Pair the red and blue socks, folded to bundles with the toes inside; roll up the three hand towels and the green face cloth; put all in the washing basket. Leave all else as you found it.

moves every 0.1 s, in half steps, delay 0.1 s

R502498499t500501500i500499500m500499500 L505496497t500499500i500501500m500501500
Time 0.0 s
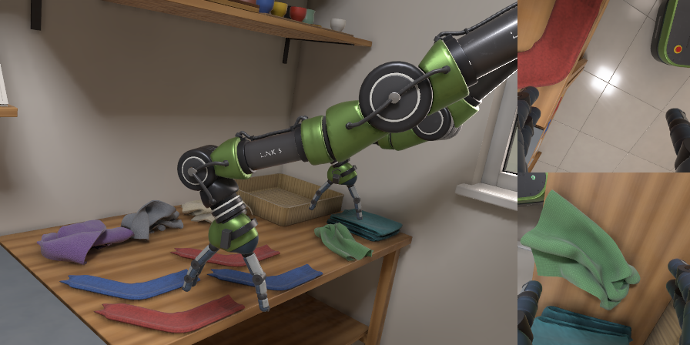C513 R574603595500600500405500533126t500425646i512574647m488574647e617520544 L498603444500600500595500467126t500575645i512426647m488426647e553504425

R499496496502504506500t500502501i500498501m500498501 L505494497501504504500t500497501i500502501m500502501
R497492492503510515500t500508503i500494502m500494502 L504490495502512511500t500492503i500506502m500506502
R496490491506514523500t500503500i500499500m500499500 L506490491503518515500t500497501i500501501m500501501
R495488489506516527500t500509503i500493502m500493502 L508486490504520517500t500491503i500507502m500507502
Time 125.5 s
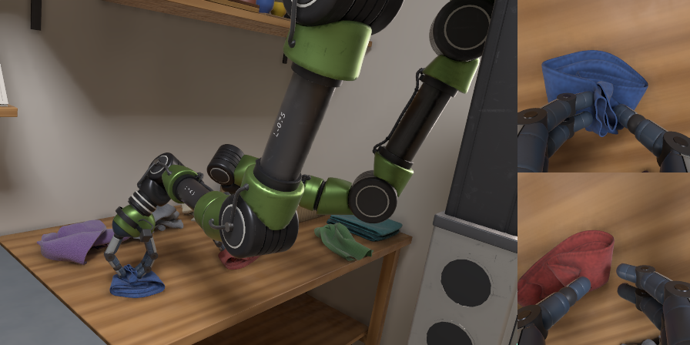C513 R495616535485598514414494450027t500478645i512522647m488521647e572561494 L443621489500600500412500453018t500518645i512483646m488482646e508561426

Lt500501501i500499501m500501501
Lt500498500i500502500m500502500
Lt500501502i500501501m500501501
Lt500497499i500503499m500503499
Lt500490496i500508497m500509497
Lt500498500i500501500m500502500
Lt500495499i500504499m500504499
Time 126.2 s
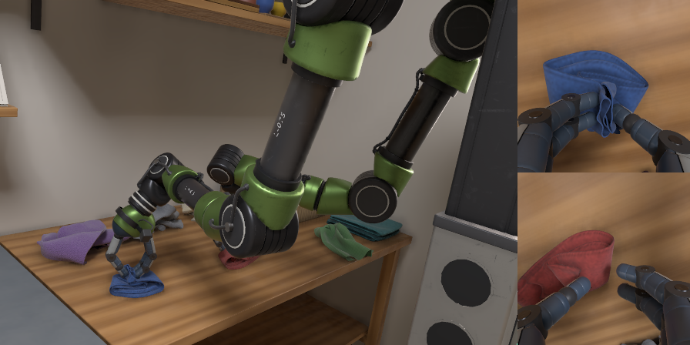C513 R495616535485598514414494450027t500478645i512522647m488521647e572561494 L443621489500600500412500453007t500512644i512488645m488488646e508561426

Lt500504502i500498501m500498501
Lt500495498i500505499m500505499
Lt500502502i500499501m500500501
Lt500497499i500502499m500502499
Lt500504502i500498501m500498501
Lt500496498i500503499m500504499
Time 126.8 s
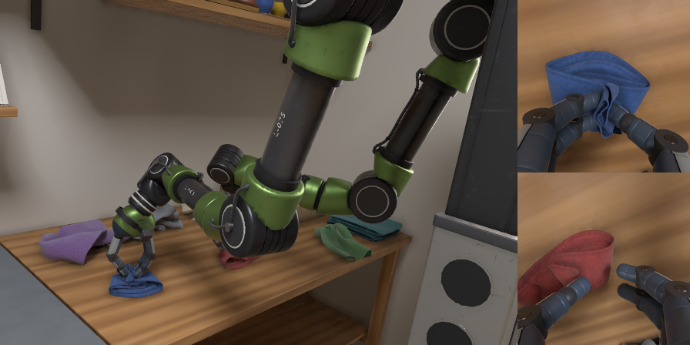C513 R495616535485598514414494450027t500478645i512522647m488521647e572561494 L443621489500600500412500453001t500509644i512491645m488491646e508561426

Lt500500501i500500501m500501501
Lt500497501i500503501m500503501
Lm500503501
Lt500496500i500504500m500505500
Lt500495500i500505500m500506500
Lt500494499i500506499m500507499
Lt500499499i500507499m500508498
Lt500494497i500505498m500506497
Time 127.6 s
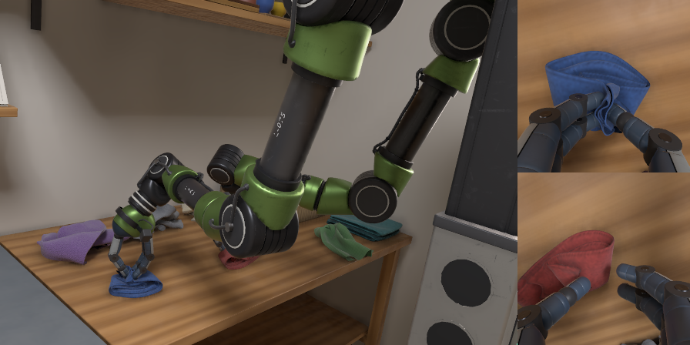C513 R495616535485598514414494450027t500478645i512522647m488521647e572561494 L443621489500600500412500453000t500509647i512493648m488493648e508561426

Lt500484492i500512494m500514493
Lt500474486i500518490m500520489
Lt500471483i500522488m500523487
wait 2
Li500521489
R500506500498502499500
R497516501494504494500
R494524501491504492500
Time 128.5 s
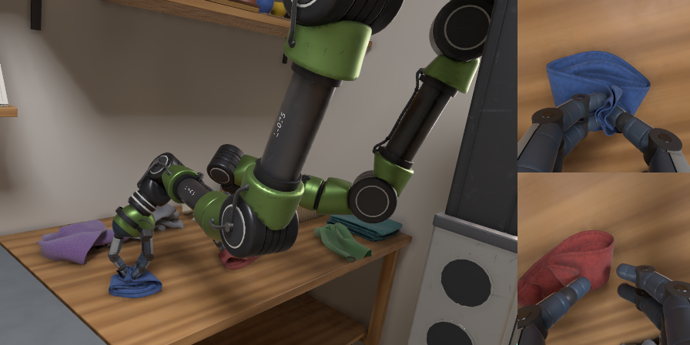C513 R495616535485598514414494450027t500478645i512522647m488521647e571561494 L443621489500600500412500453000t500507646i512495647m488495647e508561426

R494528501489504491500
R496526500491504492500
R498524499491502492500
R498522499493502493500
